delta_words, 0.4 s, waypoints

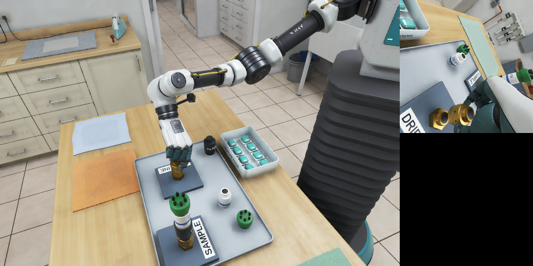R -95 557 539, -24 95 -19, 63 0 -77, 20, tips 15 22 124, 15 70 125, 6 45 63, -11 42 56, -22 42 51. Base. Camera 656, -3 64 77, 100 5 0

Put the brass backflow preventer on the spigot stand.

R left 1 down 6 away 5 close 15t501517496i502483496m500499500r500500500l500500500
